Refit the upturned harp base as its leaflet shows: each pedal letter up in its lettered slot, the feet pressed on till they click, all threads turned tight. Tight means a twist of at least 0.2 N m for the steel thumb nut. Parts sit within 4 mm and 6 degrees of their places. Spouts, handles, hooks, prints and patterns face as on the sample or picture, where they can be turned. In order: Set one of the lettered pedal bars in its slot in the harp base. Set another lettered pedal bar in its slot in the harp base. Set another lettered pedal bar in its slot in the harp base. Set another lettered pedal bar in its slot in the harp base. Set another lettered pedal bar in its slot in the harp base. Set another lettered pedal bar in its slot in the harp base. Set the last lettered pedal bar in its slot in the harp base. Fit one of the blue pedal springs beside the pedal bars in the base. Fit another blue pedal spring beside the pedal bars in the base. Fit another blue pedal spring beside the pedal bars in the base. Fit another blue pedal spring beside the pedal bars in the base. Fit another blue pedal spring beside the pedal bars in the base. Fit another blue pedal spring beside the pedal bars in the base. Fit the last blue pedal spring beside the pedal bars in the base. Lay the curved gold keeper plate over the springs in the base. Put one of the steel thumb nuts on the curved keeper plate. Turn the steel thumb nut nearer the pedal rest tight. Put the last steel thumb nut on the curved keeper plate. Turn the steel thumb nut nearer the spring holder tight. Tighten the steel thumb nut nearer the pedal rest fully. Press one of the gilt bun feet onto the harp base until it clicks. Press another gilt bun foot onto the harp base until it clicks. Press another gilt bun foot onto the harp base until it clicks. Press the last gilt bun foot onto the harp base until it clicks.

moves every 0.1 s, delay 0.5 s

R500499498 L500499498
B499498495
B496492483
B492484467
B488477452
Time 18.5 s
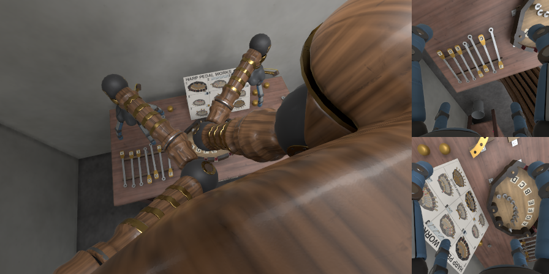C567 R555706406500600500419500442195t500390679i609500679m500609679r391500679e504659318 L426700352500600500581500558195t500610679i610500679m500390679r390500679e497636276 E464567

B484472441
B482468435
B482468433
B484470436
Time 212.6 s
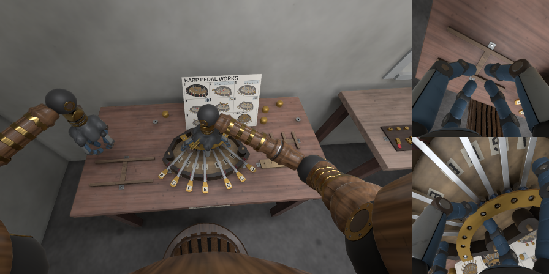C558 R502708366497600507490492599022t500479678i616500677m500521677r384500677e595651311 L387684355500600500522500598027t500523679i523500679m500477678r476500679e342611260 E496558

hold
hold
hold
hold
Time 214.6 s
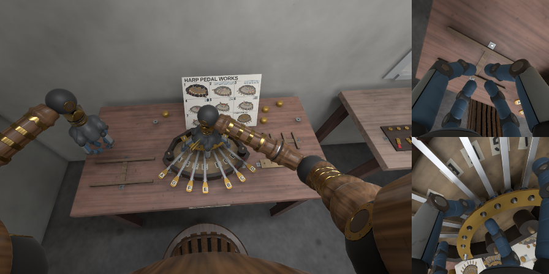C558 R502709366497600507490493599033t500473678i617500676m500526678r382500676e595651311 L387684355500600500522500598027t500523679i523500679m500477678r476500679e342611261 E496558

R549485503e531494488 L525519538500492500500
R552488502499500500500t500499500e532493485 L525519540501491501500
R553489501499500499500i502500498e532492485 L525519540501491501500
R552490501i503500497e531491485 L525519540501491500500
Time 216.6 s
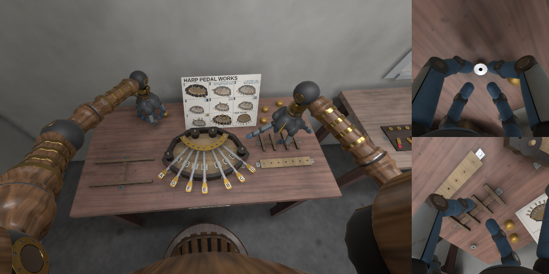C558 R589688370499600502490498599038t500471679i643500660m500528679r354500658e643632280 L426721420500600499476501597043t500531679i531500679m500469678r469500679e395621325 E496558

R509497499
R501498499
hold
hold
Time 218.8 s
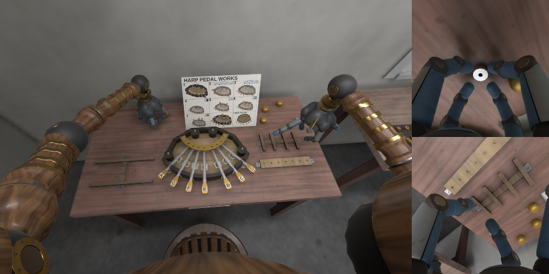C558 R616683372500600500490499599038t500471679i643500660m500528679r354500658e651625273 L425726420500600499475501597043t500531679i531500679m500469678r469500679e396622325 E496558

Lt500496500i495500500m500504500r505500500
hold
Lt500495500i495500500m500504500
Lt500496500i495500500m500504500r505500500
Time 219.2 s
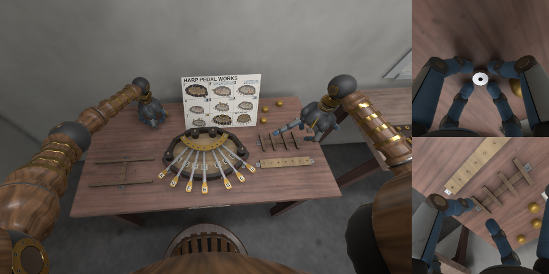C558 R616683372500600500490500599038t500471679i643500660m500528679r354500658e651625273 L425728420500600500475500597043t500531679i531500679m500469678r469500679e398623325 E496558

Lt500496500i495500500m500504500r505500500
Lt500496500i495500500m500504500r505500500
Lt500496500i495500500m500505500r505500500
Lt500495500i499500500r501500500
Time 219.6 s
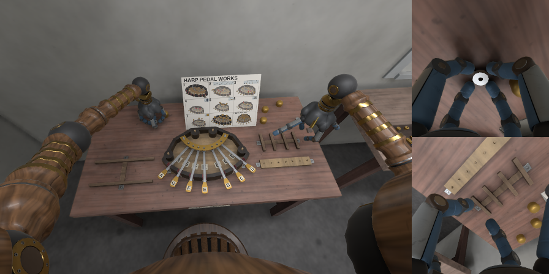C558 R616683372500600500490499599038t500471679i643500660m500528679r354500658e651625273 L425728420500600500475500597036t500528679i527500679m500472679r473500679e398623325 E496558

L500500498t500501500m500505500
Lt500498498i494500497m500503498r506500497
Lt500495497i489500495m500507496r511500495
L499500499t500490495i486500493m500510494r514500493
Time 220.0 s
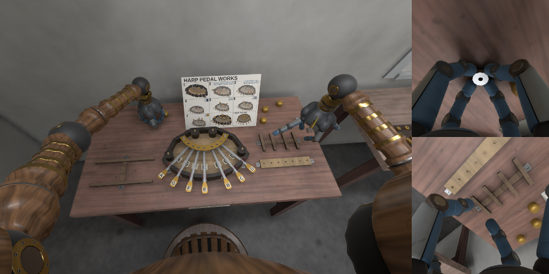C558 R616683372500600500490499599038t500471679i643500660m500528679r354500658e651625273 L425728420500600500475500597027t500523679i522500679m500476679r477500679e398623325 E496558

Lt500491496
hold
Lm499510495
hold
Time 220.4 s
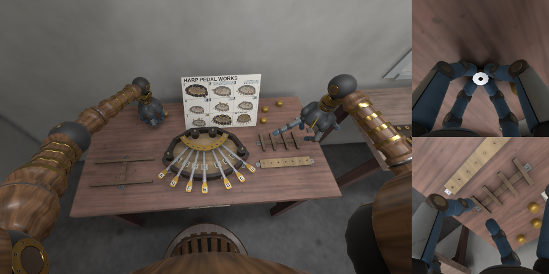C558 R616683372500600500490499599038t500471679i643500660m500528679r354500658e651625273 L425728420500600500475500597024t500523679i522500679m500479679r478500679e398623325 E496558

hold
L500494498501499500500
L500487498501498500500
L504483494500492500500
L511482488500483499500
L520481481500477499500
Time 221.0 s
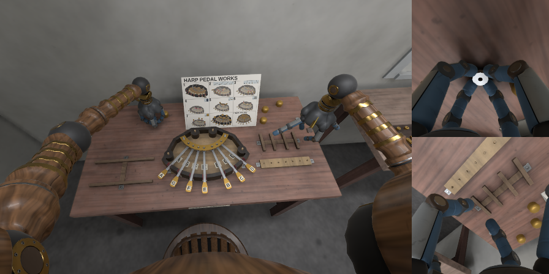C558 R616683372500600500490499599038t500471679i643500660m500528679r354500658e651625273 L425728420500600500475500597022t500521678i521500679m501479678r479500679e398623325 E496558

L527479475499475500500
L533479470499476500500
L536479467499478500500i487499494r512502494
L536479467499478500500
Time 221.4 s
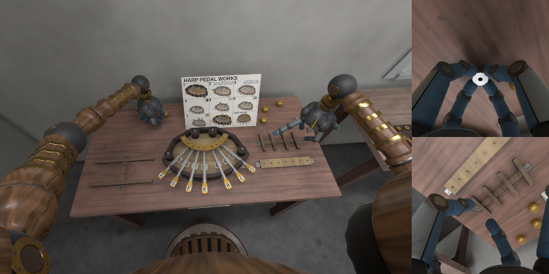C558 R616683372500600500490500599038t500471679i643500660m500528679r354500658e651625273 L426724419500600500470500595022t500521678i521500679m501479678r479500679e395623323 E496558

L534481469499477499500e507516490
L534482469499477499500e510517490
L536482467499479500500e512516492
L537481467499479500500
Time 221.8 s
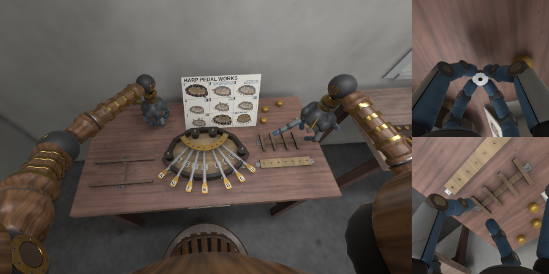C558 R616683372500600500490500599038t500471679i643500660m500528679r354500658e651625273 L438715410500600501438499579022t500521678i521500679m501479678r479500679e390627317 E496558

L536482467499477500500e515513496
L531487472499476500500e509504501
L523492478499476499500e508503502
L514498486499481499500
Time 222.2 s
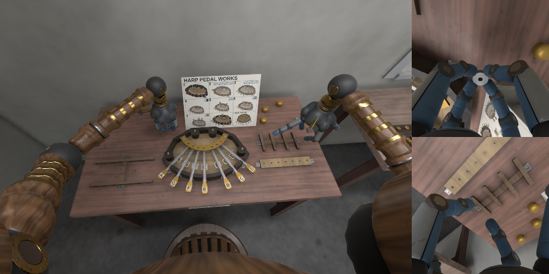C558 R616683372500600500490500599038t500471679i643500660m500528679r354500658e651625274 L453707396500600501415500553023t500521678i521500679m500479678r479500679e390634311 E496558

L507505492499489500500
L503507496499495500500
hold
L499500499
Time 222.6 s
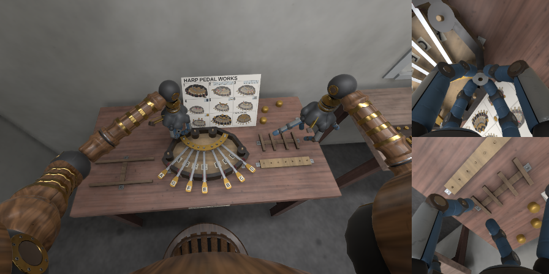C558 R616683372500600500490500599038t500471679i643500660m500528679r354500658e651625274 L468700383500600501402499521022t500521678i521500679m500479678r479500679e394639309 E496558

hold
hold
hold
hold
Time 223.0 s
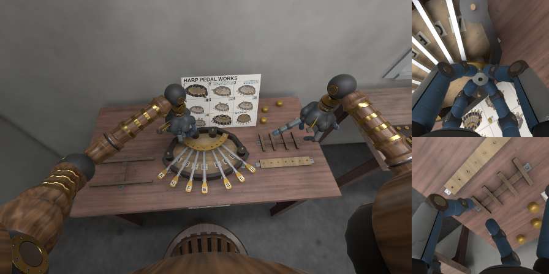C558 R616683372500600500490500599038t500471679i643500660m500528679r354500658e651625274 L473701379500600500400500501023t500521678i521500679m500479678r479500679e397642307 E496558

hold
L498499499
Li487501493
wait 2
L500502499
L500504500
L500505500
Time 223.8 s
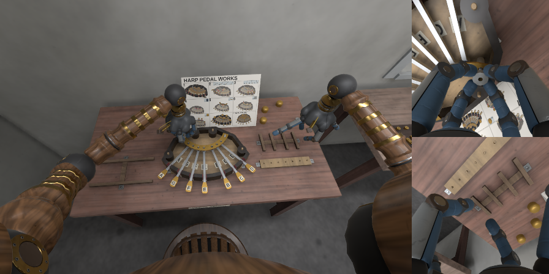C558 R616683372500600500490500599038t500471679i643500660m500528679r354500658e651625274 L473701379500600500400500501022t500521678i521500679m500479678r479500679e397642307 E496558

L499505499
L499505498
L499505499
hold
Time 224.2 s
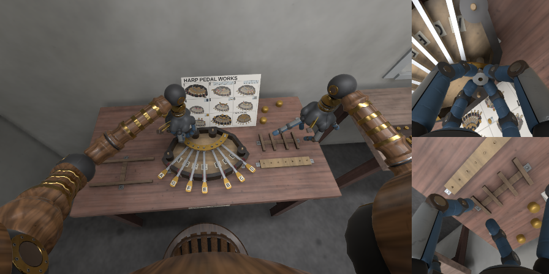C558 R616683372500600500490499599038t500471679i643500660m500528679r354500658e651625274 L473701379500600500400500501022t500521678i521500679m500479678r479500679e397642307 E496558

hold
hold
L499501499501511500500m499511494r513502494
L499501499501525500500i486500493
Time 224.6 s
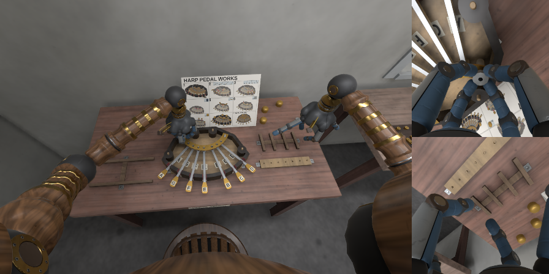C558 R616683372500600500490500599038t500471679i643500660m500528679r354500658e651625274 L473704379500600500400500501022t500521678i521500679m500479678r479500679e398643307 E496558

L499501499500538500500t500491495r513502493
L499501500500548500500
L499501500500554500500r514502493
L499501499500555500500
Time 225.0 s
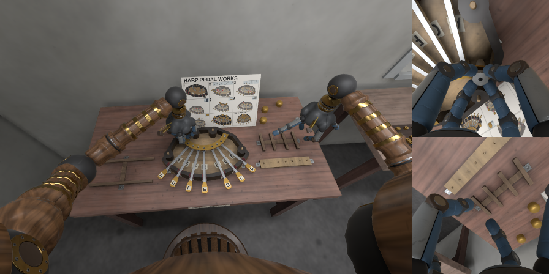C558 R616683372500600501490499599038t500471679i643500660m500528679r354500658e651625274 L473704380500600500400500501022t500521678i521500679m500479678r479500679e398643307 E496558

L500501499500553500500
L500501499500552500500
L499501499500552500500e495477515
L499501499500552500500
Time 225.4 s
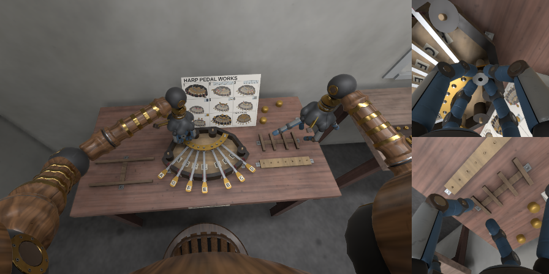C558 R616683372500600501490499599038t500471679i643500660m500528679r354500658e651625274 L473705380500600501414499551022t500521678i521500679m500479678r479501679e393636312 E496558

L499500499500552500500
L499500499500551500500
L500501499499551500500e500480512
L500501499499552500500
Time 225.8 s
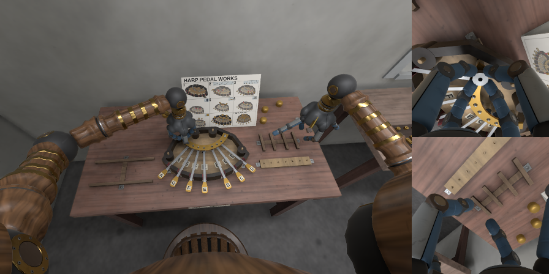C558 R616683372500600501490499599038t500471679i643500660m500528679r354500658e651625274 L473705380500600501477499597022t500521678i521500679m500479678r479501679e388624319 E496558

L500501499500551500500
L499501499500550500500
L499501499500550500500e502483509
L499501499500550500500
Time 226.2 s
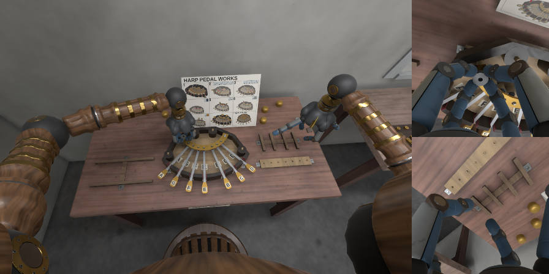C558 R616683372500600501490499599038t500471679i643500660m500528679r354500658e651625274 L473704379500600501552499585022t500521678i521500679m500479678r479501679e386613325 E496558

L499501499500549500500
L499501499500549500500t500492496i486502493m501512494r514501493
L499501499500549500500e505487508
L500501499500549500500
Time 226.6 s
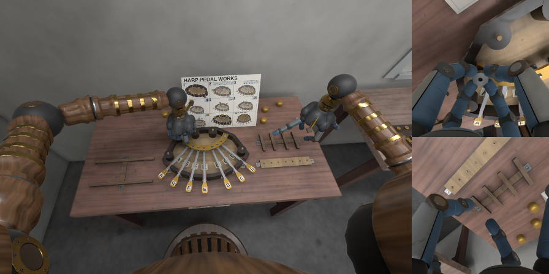C558 R616683372500600501490499599038t500471679i643500660m500528679r354500658e651625274 L473705379500600501597500526022t500521678i521499679m500479678r479501679e386604330 E496558

L500501499500549500500
L499501499500550500500
L500501499500550500500e506489506
L500501499500549500500
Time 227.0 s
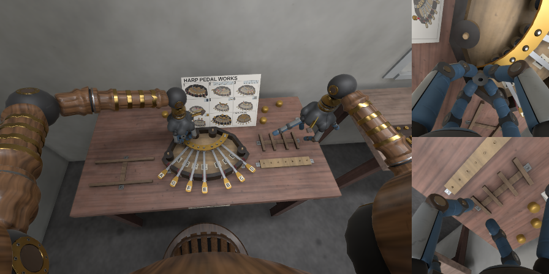C558 R616683372500600501490499599038t500471679i643500660m500528679r354500658e651625274 L473705379500600501589501453022t500521678i520500679m500479678r479501679e387596334 E496558

L499501499500549500500m500510495
L499501499500545500500
L499501499500537501500
L499501499500525501500e505498503
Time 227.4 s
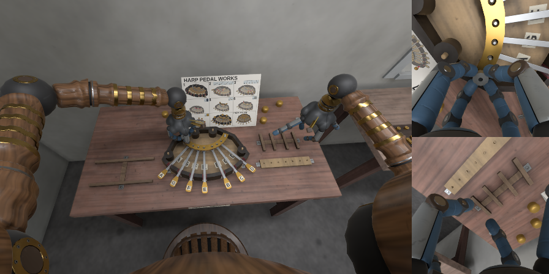C558 R616683372500600501490499599038t500471679i643500660m500528679r354500658e651625274 L473704379500600501534501406022t500521678i521500679m500479678r479501679e388589337 E496558

L499501499500512500500
hold
hold
hold
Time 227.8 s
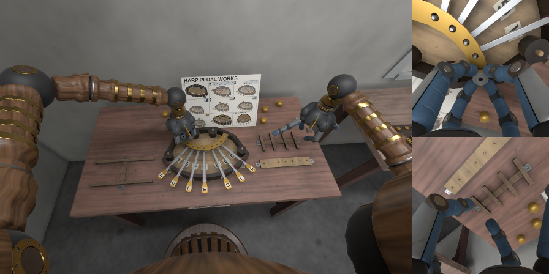C558 R616683372500600500490499599038t500471679i643500660m500528679r354500658e651625274 L473705379501600501464501407022t500521678i521501679m500479678r479501679e390584339 E496558

L499499499
hold
hold
hold
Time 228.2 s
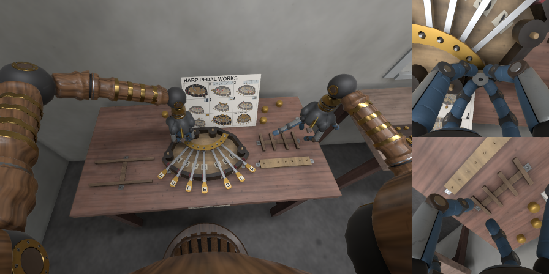C558 R616683372500600501490499599038t500471679i643500660m500528679r354500658e651625274 L473705379500600501444501417022t500521678i521501679m500479678r479501679e391583339 E496558

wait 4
Lt500493497i489500494m499508496r510501495
Lt500498499i496500498m500503499r504500498
Lt500501500i501500500m500499500r499500500
Lt500501500i501500500m500499500r499500500
Lt500502500i502500500m500498500r498500500
Lt500502500i502500500m500498500r498500500
Lt500503500i503500500m500497500r497500500
Lt500501500i502500500m500499500
Lt500501500i502500500m500499500r497500500
Lm500499501
L499499498500498500500r499500500
L499500499500488500500t500501500
L500501499500477500500m499499500
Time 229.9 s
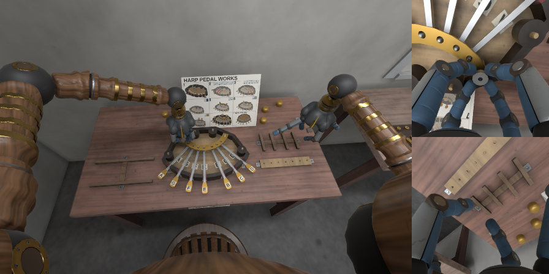C558 R616683372500600500490500599038t500471679i643500660m500528679r354500658e651625273 L473705379500600501444500417030t500525679i525500679m501476678r476500679e391582339 E496558

L500501499500465500500
L499500499500455499500
L499500499500451499500e496516494
L499499499500451500500
L498499499500451500500
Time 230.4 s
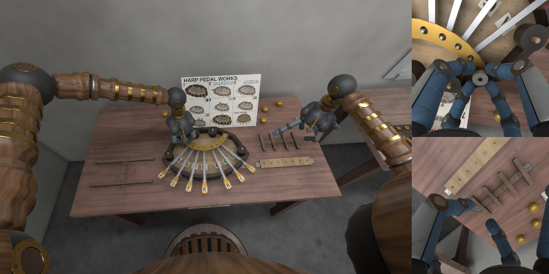C558 R616683372500600501490499599038t500471679i643500660m500528679r354500658e651625273 L473705379500600500454500411032t500526679i526500679m501474679r473500679e391583339 E496558

L499500498500451500500e497518493
L499500499500451500500
L500500499501451500500
L499499499501451500500
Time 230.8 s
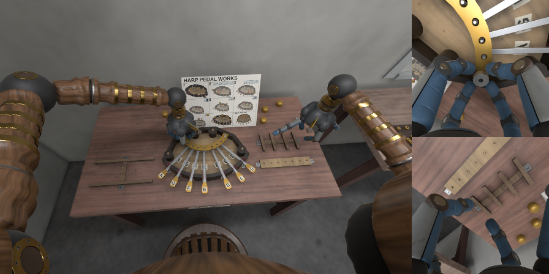C558 R616683372500600500490499599038t500471679i643500660m500528679r354500658e651625273 L473705379500600500520500402033t500527679i526500679m500474679r474500679e389588337 E496558

L499499498500451500500e498520491
L499499499500451499500
L499500499501451500500
L499500499500451500500
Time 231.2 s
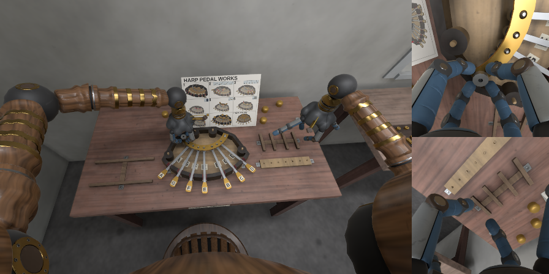C558 R616683372500600500490499599038t500471679i643500660m500528679r354500658e651625273 L473705379500600500581500442033t500527679i526500679m500474679r474500679e387594334 E496558

L500500498500451500500
L499499499500451500500e503522490
L499499499500451500500
L499500499501450500500
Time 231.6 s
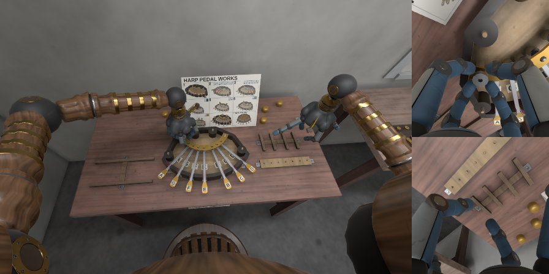C558 R616683372500600500490499599038t500471679i643500660m500528679r354500658e651625274 L473705379500600500599500513033t500527679i526500679m500474679r473500679e386602330 E496558

L500500498501449500500
L500500498500449500500e508526488
L499500499500449500500
L499500499500448500500
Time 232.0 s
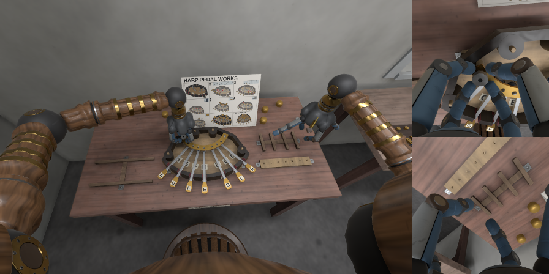C558 R616683372500600500490500599038t500471679i643500660m500528679r354500658e651625273 L473705379500600500564500577033t500527679i526500679m500474679r473500679e386611326 E496558

L499499499500448500500
L499499499500449500500
L499500499500449500500
L500500499500448500500e517526485
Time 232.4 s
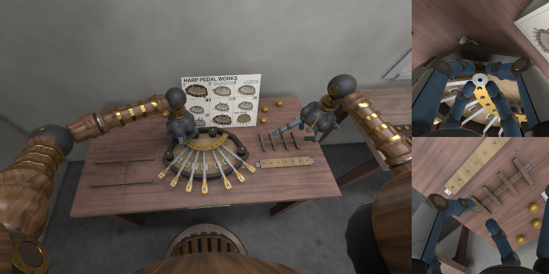C558 R616683372500600500490499599038t500471679i643500660m500528679r354500658e651625274 L473705379500600500492500600033t500527679i526500679m500474679r474500679e387621320 E496558

L500500499500450500500
L500500498500460500500
L499500498500472501500
L499499499500486501500
